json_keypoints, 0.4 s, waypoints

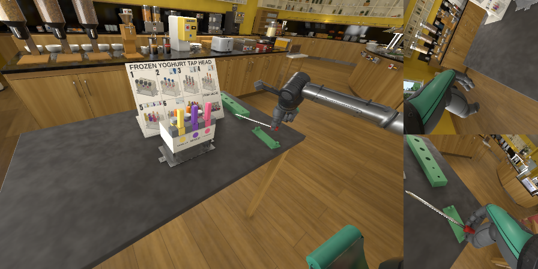R 480 -544 98, 0 0 -100, 49 -87 0, 12, tips 15 32 124, 23 59 125, 6 59 125, -10 42 56, -22 42 50. L 395 366 216, 10 24 -97, -95 32 -2, 38, tips 15 -20 124, 24 -73 125, 6 -73 126, -10 -40 66, -21 -39 59. Base. Head -26 30. Camera 150 -39 433, 70 -37 -61, -43 -90 7
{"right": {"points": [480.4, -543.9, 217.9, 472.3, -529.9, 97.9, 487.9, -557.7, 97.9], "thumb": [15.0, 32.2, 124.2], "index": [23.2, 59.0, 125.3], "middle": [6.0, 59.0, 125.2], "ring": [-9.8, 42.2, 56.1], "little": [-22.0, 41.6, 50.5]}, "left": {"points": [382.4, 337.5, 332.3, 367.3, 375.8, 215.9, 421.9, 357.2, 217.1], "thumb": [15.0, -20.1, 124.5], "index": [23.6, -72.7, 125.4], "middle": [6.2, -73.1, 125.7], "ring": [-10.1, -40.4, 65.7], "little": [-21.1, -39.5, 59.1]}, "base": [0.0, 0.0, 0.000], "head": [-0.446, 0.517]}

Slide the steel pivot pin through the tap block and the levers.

{"right": {"points": [506.8, -530.8, 230.3, 499.9, -523.4, 110.3, 514.7, -537.1, 110.3], "thumb": [18.0, 60.1, 113.2], "index": [20.8, 44.0, 119.4], "middle": [5.3, 45.4, 118.9], "ring": [-9.9, 42.1, 56.2], "little": [-21.3, 40.8, 50.9]}, "left": {"points": [382.3, 337.6, 332.3, 367.2, 375.8, 215.9, 421.9, 357.3, 217.1], "thumb": [15.2, -19.5, 124.5], "middle": [6.1, -73.1, 125.7], "ring": [-10.2, -40.7, 65.5], "little": [-21.5, -39.5, 58.5]}, "base": [0.1, 0.0, 0.000]}
